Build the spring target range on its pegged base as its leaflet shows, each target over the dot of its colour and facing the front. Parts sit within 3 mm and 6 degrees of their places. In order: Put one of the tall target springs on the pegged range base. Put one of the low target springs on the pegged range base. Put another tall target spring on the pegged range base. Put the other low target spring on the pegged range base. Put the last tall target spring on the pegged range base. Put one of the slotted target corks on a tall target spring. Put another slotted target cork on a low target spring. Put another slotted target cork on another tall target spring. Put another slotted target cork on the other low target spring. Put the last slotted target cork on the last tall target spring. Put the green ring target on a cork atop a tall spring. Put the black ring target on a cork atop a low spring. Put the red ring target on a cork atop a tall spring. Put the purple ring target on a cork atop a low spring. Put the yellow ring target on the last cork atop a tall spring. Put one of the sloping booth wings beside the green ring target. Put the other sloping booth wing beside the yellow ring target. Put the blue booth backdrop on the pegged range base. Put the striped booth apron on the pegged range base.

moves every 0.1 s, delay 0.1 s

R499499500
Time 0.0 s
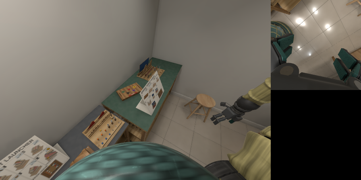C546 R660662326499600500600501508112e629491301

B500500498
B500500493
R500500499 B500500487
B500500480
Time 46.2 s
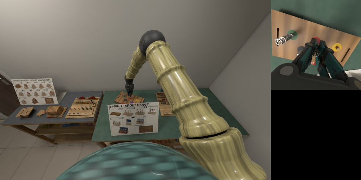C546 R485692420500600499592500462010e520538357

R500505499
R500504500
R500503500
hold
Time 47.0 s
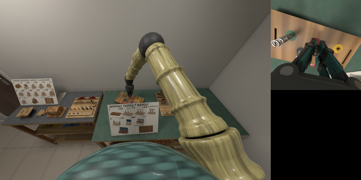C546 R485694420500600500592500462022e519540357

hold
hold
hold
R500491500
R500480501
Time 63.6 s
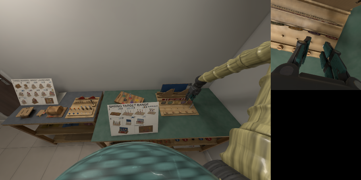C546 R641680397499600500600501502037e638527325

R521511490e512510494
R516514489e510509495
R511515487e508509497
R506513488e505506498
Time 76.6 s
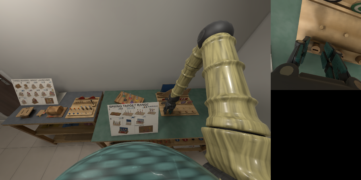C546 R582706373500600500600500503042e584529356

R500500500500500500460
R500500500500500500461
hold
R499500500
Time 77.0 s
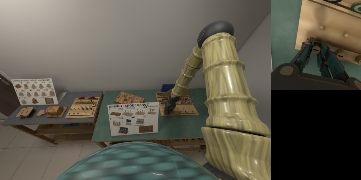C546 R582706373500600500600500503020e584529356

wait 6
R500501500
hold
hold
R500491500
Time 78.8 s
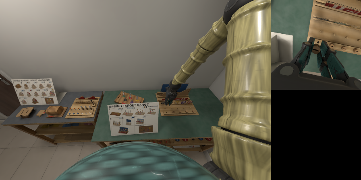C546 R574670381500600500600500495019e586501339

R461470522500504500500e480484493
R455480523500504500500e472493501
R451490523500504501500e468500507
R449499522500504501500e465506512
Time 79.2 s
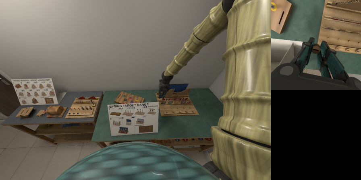C546 R556661391500600500599500489019e574496339

R449503522500504500500e465510513
R449505521500504500500e464513513
R448506521500504501500
R449506521501504501500
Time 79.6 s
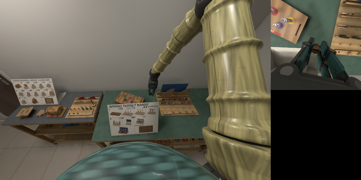C546 R533663400500600499598499483019e558502344

R449507521501504500500
R449506520501504500500
R449506520501504500500
R449506521500504501500
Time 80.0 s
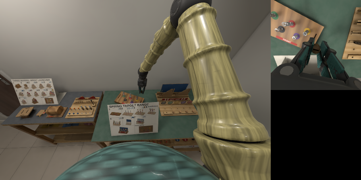C546 R511666409501600500597499477019e540509348

R449506521500504501500e471521507
R450507521501504500500e470522506
R450507520501504500500e468524505
R449509520501503501500
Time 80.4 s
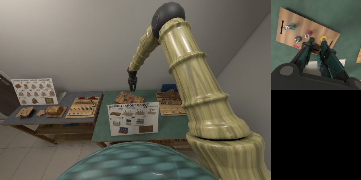C546 R488669419501600499595499470019e526519351

R450512520501503501500
R455516519501504500500
R462520516501504500500
R475519510501503501500
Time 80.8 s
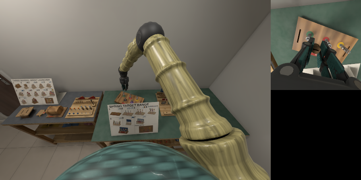C546 R469675427501600499594499465019e513534353

R488516505
R497508501
R501503500500500500500
hold
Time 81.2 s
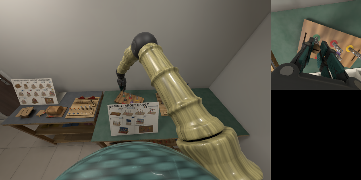C546 R465680428500600500593500464019e511539354

R500500500
hold
R501500500
R502502500
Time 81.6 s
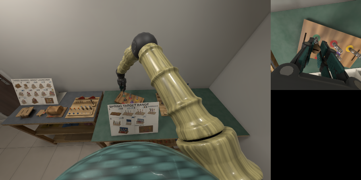C546 R465680428500600500593500464019e511539354

R501504500
R500505500
R500505500
R500505499
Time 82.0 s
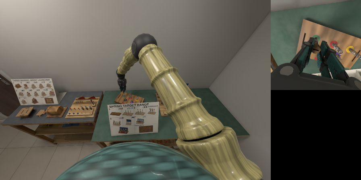C546 R466682428500600499593500464019e511541355

R500505499
R500505500
R500505500
R500505499
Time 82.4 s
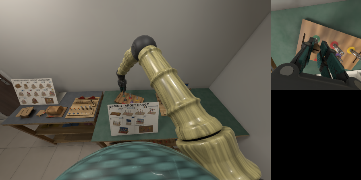C546 R466684428500600499593500464019e510542355

hold
hold
R500501500500500500523
hold
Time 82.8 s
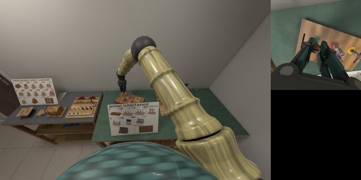C546 R466685428500600500593500464024e510543355

hold
hold
hold
hold
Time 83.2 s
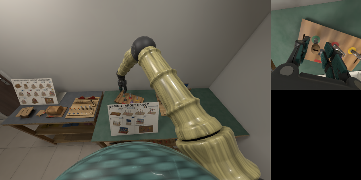C546 R466685428500600500593500464043e510543355

hold
R500491500
R501480501
R509470508500499500500
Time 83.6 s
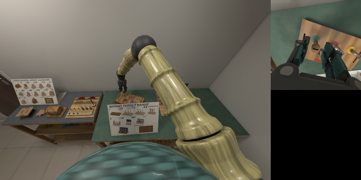C546 R466681428500600500593500464043e511540354

R520467513500497500500
R535474508500496500500
R547483497500496500500e535473501
R551490487500496500500
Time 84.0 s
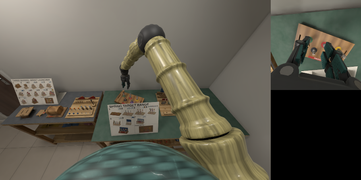C546 R480670431500600500595500469043e522529354

R551495483500497500500
R551499480499497500500
R551501480499496499500
R551501480499496499500
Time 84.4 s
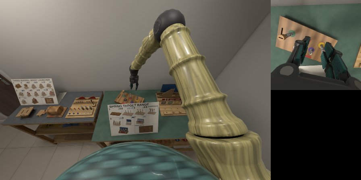C546 R503669423500600500597500474043e537519353

R550501479500496500500
R550501479500496500500e537486496
R550501479499497500500e537488496
R551501480499497499500e535489495
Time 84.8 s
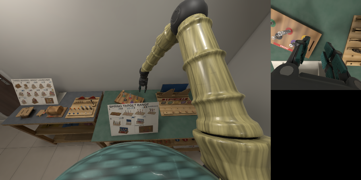C546 R525670414499600500598501480043e552513351

R551502479500496499500
R550501479500496500500
R550501479499497500500
R550501479499497499500
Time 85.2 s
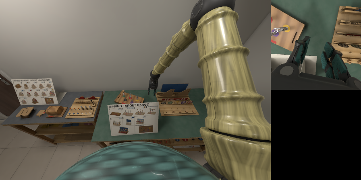C546 R547670405499600500599501486043e568509348

R551502479500496499500
R550502479500496500500
R549502479500497500500
R549505478499496499500
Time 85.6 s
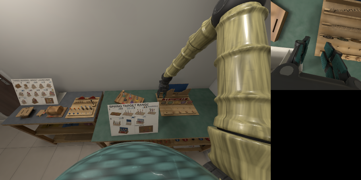C546 R569671395499600500600501491043e584506343

R548509477499496499500e536503490
R545515476500497500500
R542522476500496500500
R535531475500494499500
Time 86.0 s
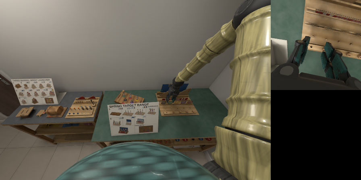C546 R589678385499600500600501497043e600509340

R527538476500493499500
R518541479
R512539482
R506530486
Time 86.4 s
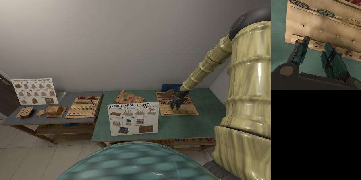C546 R599695376499600500600501503043e603521345

R503519491
R501508496
hold
R499499500
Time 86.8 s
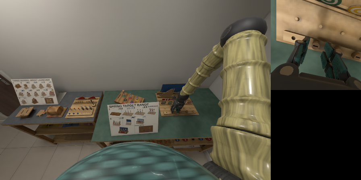C546 R600701373500600500600500503043e603526348

hold
R499501500
R499506500
R499512500
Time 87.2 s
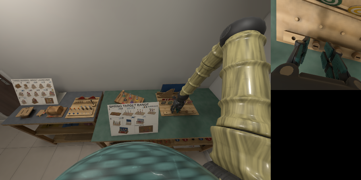C546 R599702374500600500600500503043e602527349

R500512500
R500509500
R500504501
hold
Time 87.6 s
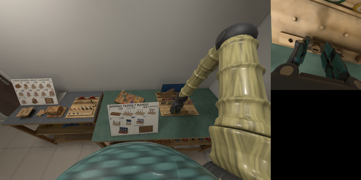C546 R599706374500600500600500503043e602530350

hold
R499500499500500500460
R499500500500500500460
R500500500500500500462
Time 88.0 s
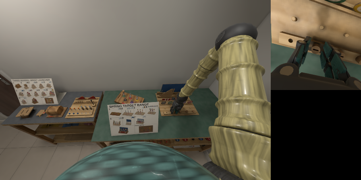C546 R599706374500600500600500503020e602530350

hold
hold
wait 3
R499490500
R499480500
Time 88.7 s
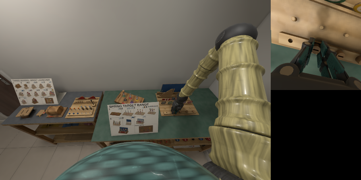C546 R599706374500600500600500503019e602529350

R498467500500501500500
R495457500500503500500
R490451502500504499500
R484451504499503500500e495460478
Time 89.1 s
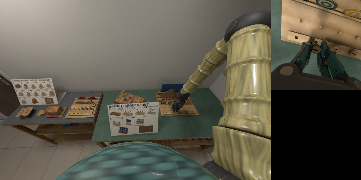C546 R598690374500600501600500500019e600514342

R477454507499503500500e493464480
R470459509499504500500e485469484
R463467511499504500500
R457474513499503500500
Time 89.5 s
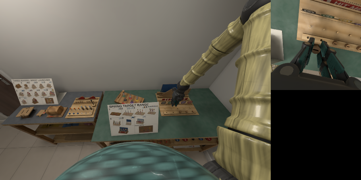C546 R587671377500600500600500495019e593500336

R452482515500503500500
R450489515500504500500
R450494515500504501500
R450497515500504501500
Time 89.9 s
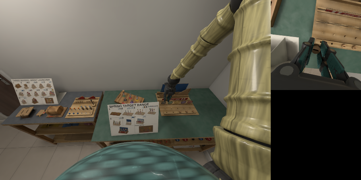C546 R567664383501600500599499489019e577496338

R450498515500503501500
R449498515500503500500e467504508
R449498515501504500500
R449498516501504501500
